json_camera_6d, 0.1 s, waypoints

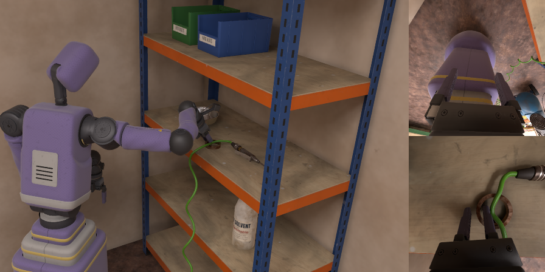R 14 13 1705, 42 62 66, 61 35 -72, 21. L -431 246 1726, -5 91 41, 97 13 -18, 68. Camera 1526, 4 -91 -41
{"right": {"position": [0.014, 0.013, 1.705], "rotation": [0.673, -0.704, 0.227, 0.606, 0.349, -0.715], "gripper": 0.021}, "left": {"position": [-0.431, 0.246, 1.726], "rotation": [0.221, -0.390, 0.894, 0.974, 0.132, -0.183], "gripper": 0.068}}

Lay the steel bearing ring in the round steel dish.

{"right": {"position": [0.014, 0.013, 1.705], "rotation": [0.672, -0.702, 0.236, 0.613, 0.349, -0.709], "gripper": 0.007}, "left": {"position": [-0.431, 0.247, 1.726], "rotation": [0.221, -0.390, 0.894, 0.974, 0.132, -0.183], "gripper": 0.068}}
